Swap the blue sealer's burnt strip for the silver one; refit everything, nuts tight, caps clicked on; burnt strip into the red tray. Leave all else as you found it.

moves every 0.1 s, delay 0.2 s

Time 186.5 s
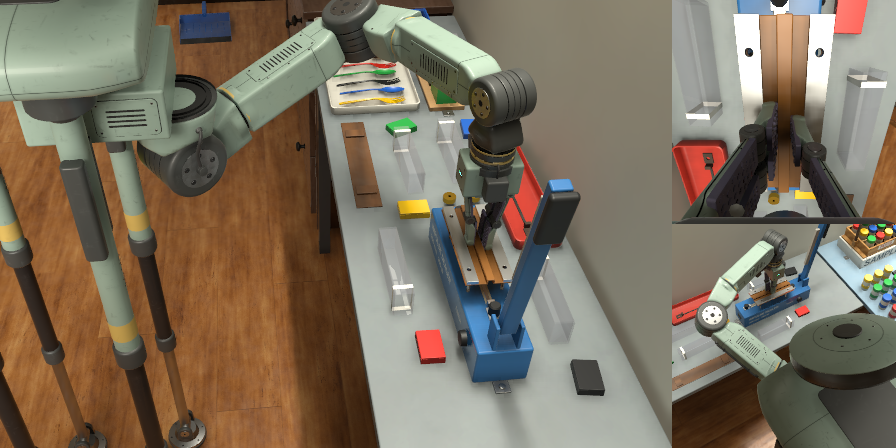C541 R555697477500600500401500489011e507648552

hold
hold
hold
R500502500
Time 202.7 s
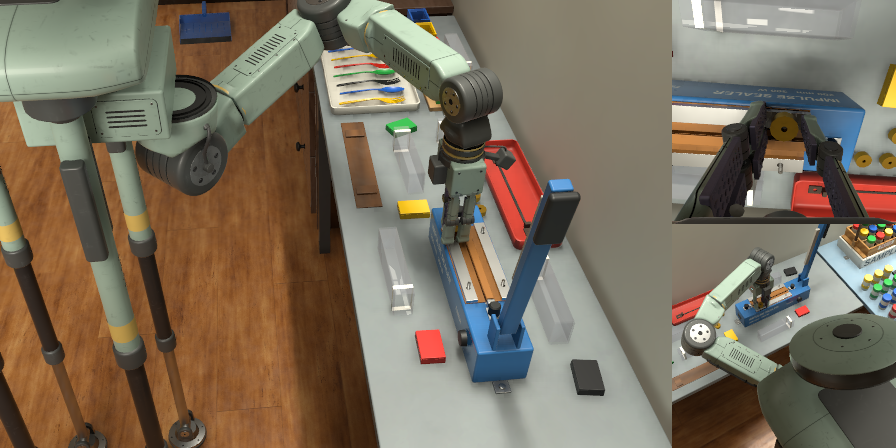C541 R547705492500600500471500596032e496649566

R500500500500465500500
R500500500500487500500
R500500500500498500500
hold
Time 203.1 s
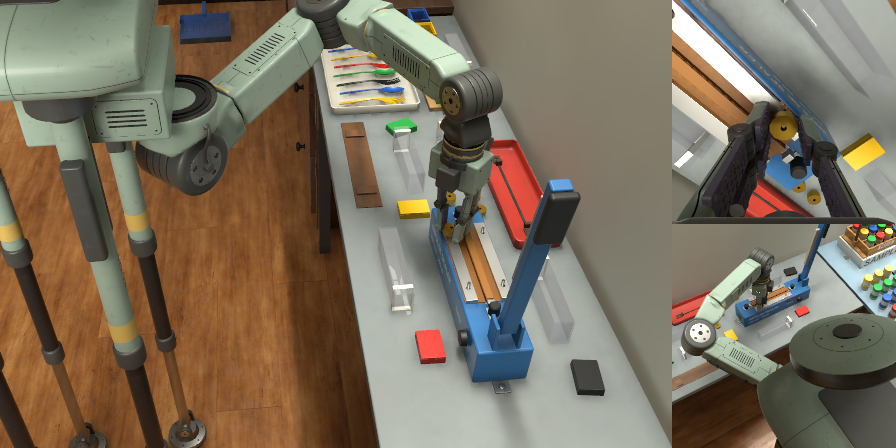C541 R547705492500600500420500560024e496648566

hold
R500500500500504500500
R500500500500521500500e504510501
R500500499500541500500
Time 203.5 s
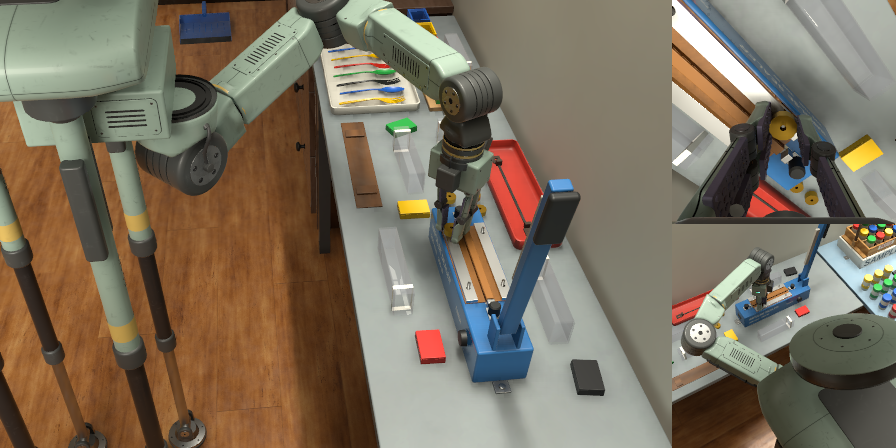C541 R547705492500600500420500560023e495648566

R500500499500553500500
R500500499500559500500
R500500500500561500500
R500500500500561500500
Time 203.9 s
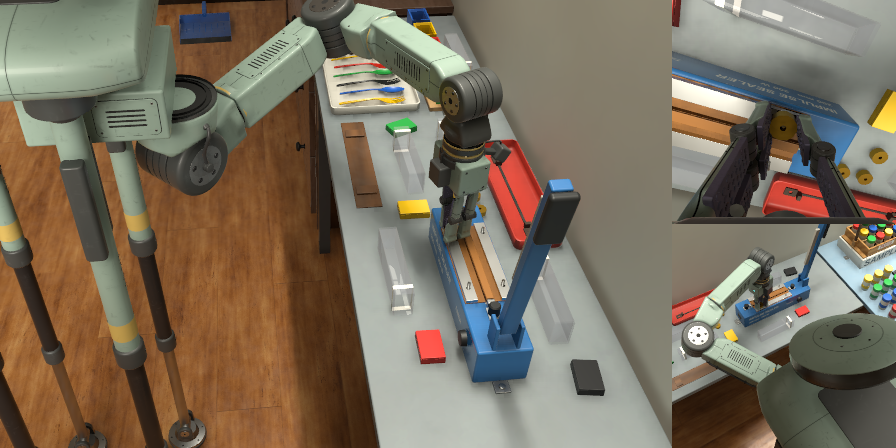C541 R547705492500600500469500595023e497653567

R500500500500561500500e501506501
R499500499500560500500
R499500500500562500500e500500500
R499500500500561500500e499495499
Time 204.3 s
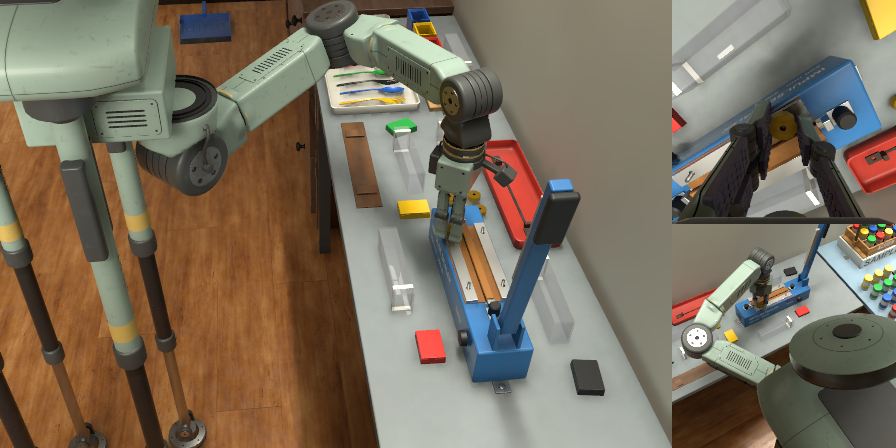C541 R548705492500600500555500583023e499659567

R499500500500562500500
R499500500500560500500e500501500
R499500500500561500500e499497500
R499500500500561500500
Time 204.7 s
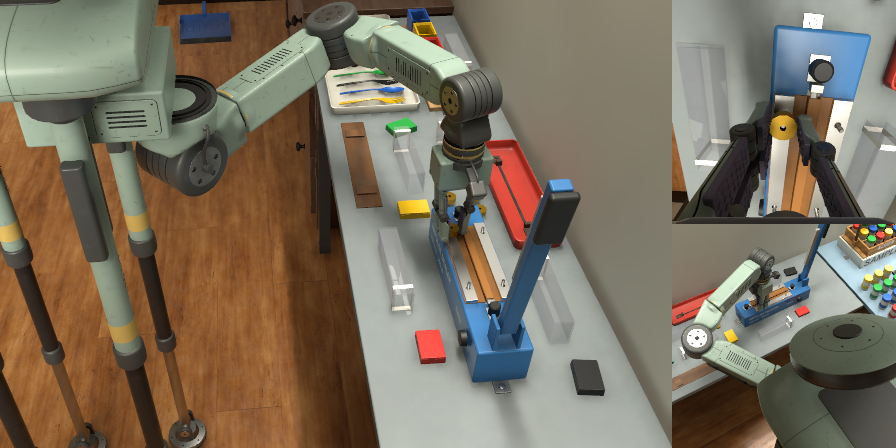C541 R548705492500600500600500510023e499659567

R499500501500562500500e499498500
R499500501500560500500
R500500501501560500500e500500500
R500500501500560500500e499496500
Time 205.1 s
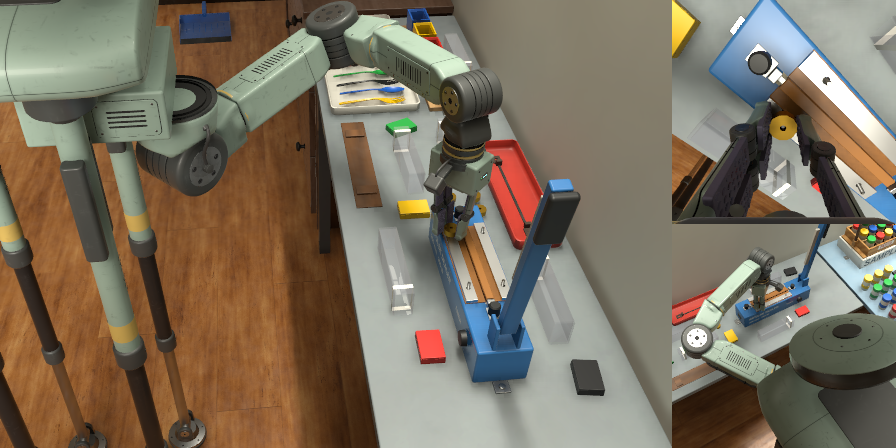C541 R547705492500600500569500428023e499659567

R500500501500561500500
R500500501500561500500e500500500
R500500501500557500500e499497500
R500500501500551499510
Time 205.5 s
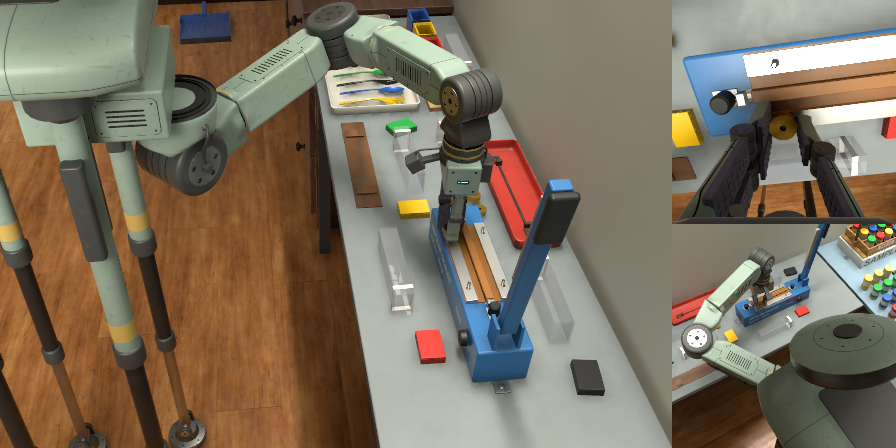C541 R547705492500600500476500403023e499659567

R501500501500532499509
R501500500500512500500
hold
R499500500
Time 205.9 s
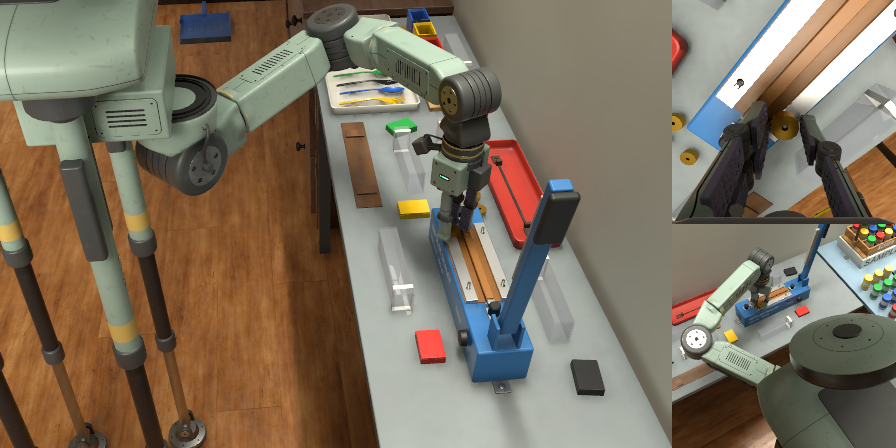C541 R548705492500600500434500425032e499660567

hold
R500500500
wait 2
R500500500500476500500
R500500500500451500500
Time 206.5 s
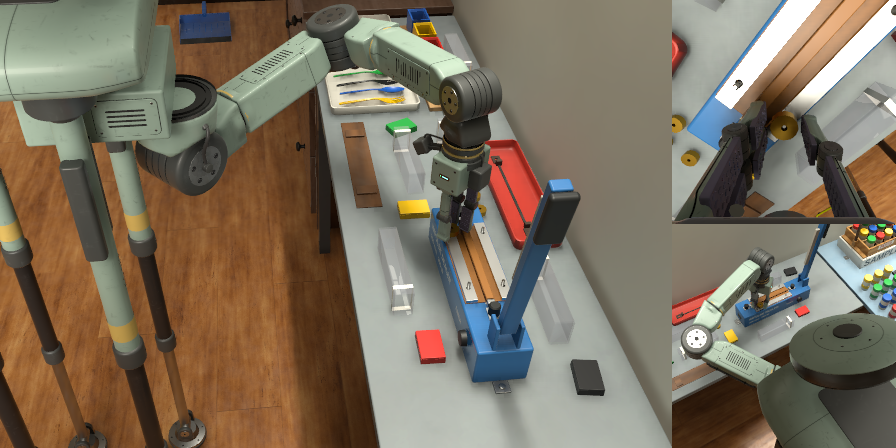C541 R547705492500600500434500425032e500661567

R500500500500440500500
R500500500500440500500
R500500500500439500500e492478498
R500500501500439500500
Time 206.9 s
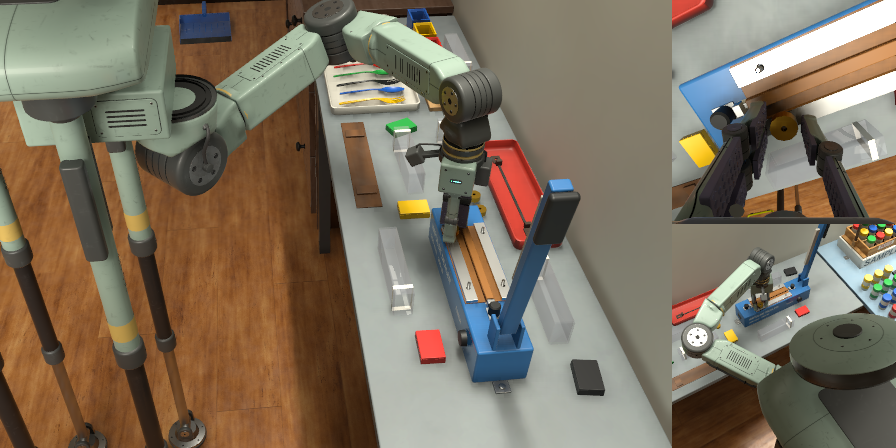C541 R547705492500600500483500401032e498656567

R500499500500439500500e496491500
R500499500500439500500e499497500
R500500500500438500500e499499501
R500500500500438500500e499499500
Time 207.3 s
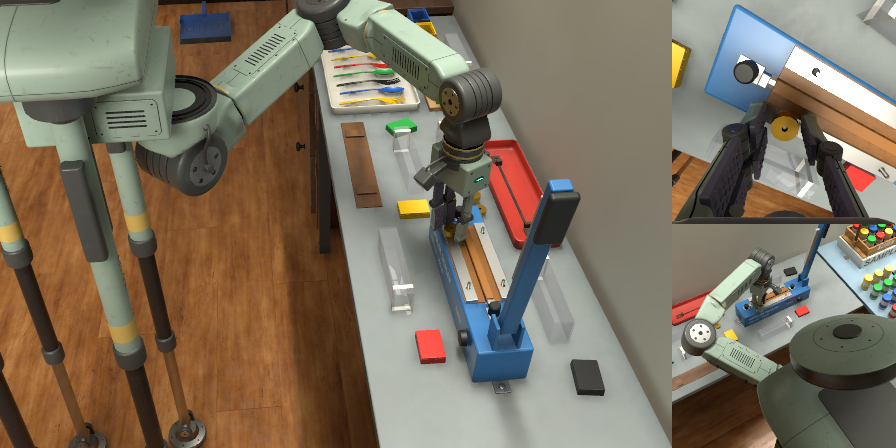C541 R547705492500600500566500425032e496649566

R500500500500439500500e500501501
R500500500500440500500e500502501
R500500500500438500500e499497500
R500500500500438500500e500501500
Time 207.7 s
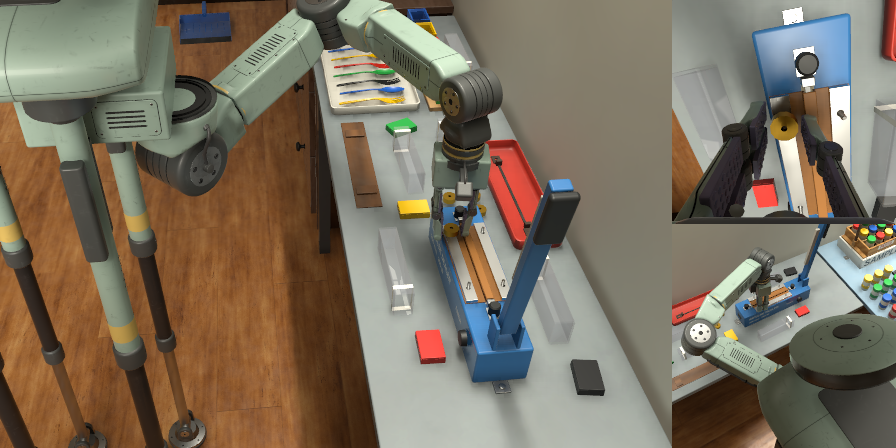C541 R547705492500600500600500505032e496649566

R500500500500438500500e499498500
R500501500500440500500e501503501
R500500500500438500500
R500500499500438500500e500502501
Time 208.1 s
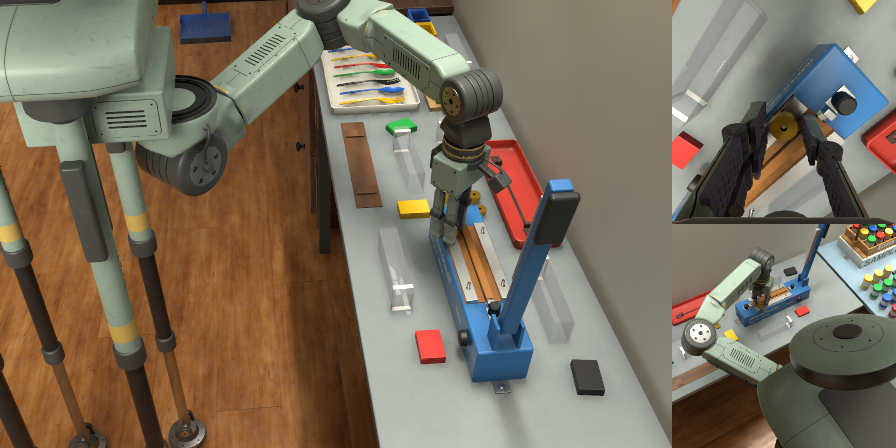C541 R547705492500600500549500587032e496649566

R500500500500439500500e500501500
R500500500500438500500e502505500
R500500500501440500500e500498499
R500500500500444500482e499498500
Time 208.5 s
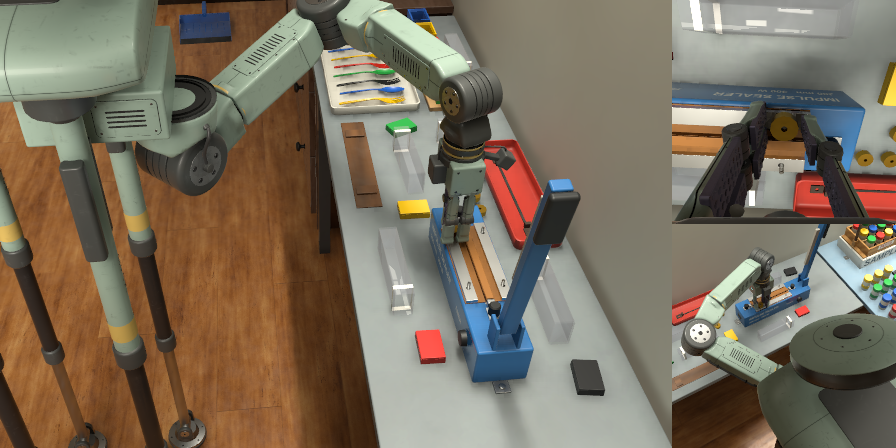C541 R547705492500600500462500593032e496649566

R500500500500464500500
R500500500
hold
hold
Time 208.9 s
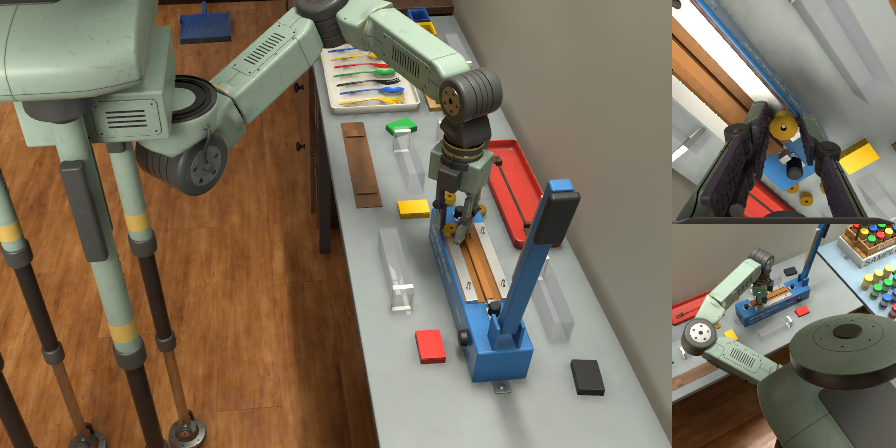C541 R547705492500600500414500551024e495648566

hold
R501500500500503500500
R501500500500521500500e504510501
R501500500500541500500
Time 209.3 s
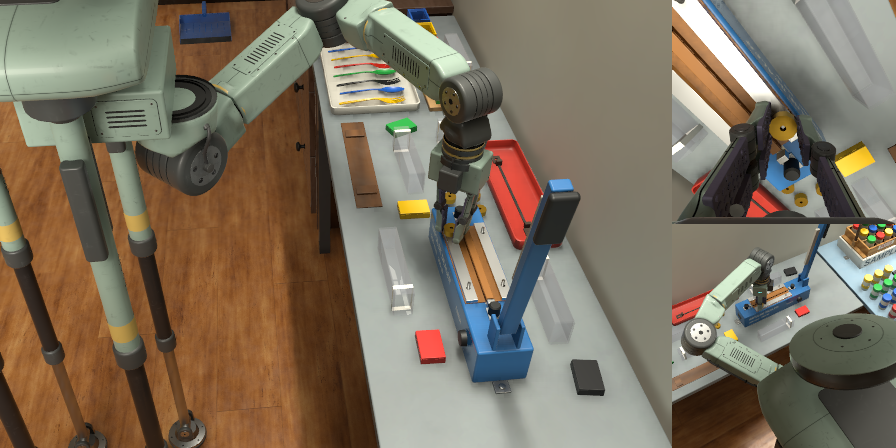C541 R547705492500600500414500551023e495648566

R500500500500554500500
R500500500500559500500
R500500500500561500500
R500500499500560500500
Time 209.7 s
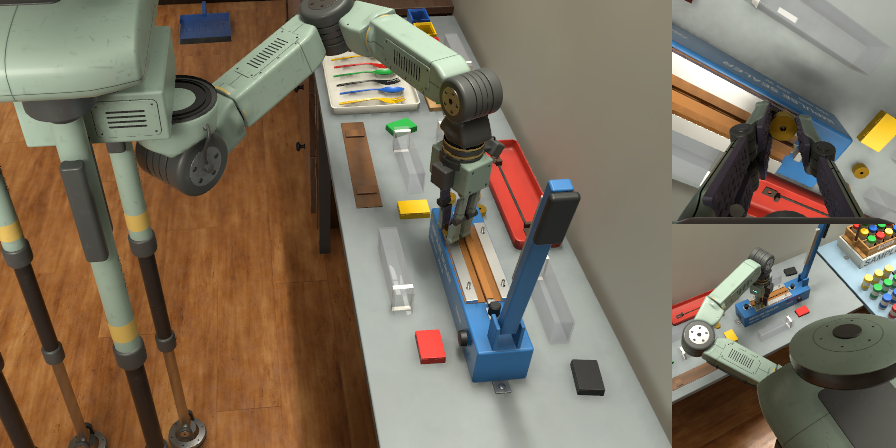C541 R547705492500600500450500586023e497653566

R500500499500561500500e503508500
R500500500500562500500e501503500
R500500500500561500500
R500500500500561500500e499498500
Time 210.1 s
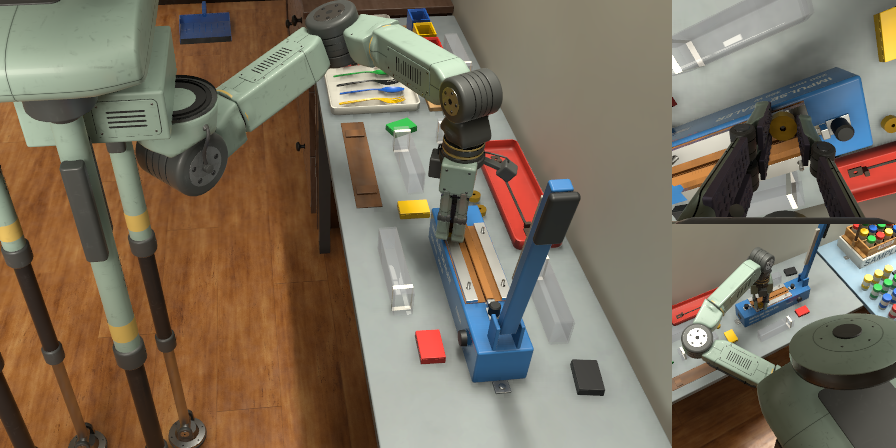C541 R547705492500600500546500589023e499659567

R499500500500561500500
R499500500500562500500e501503500
R499500500500562500500e499497500
R499500500500560500500
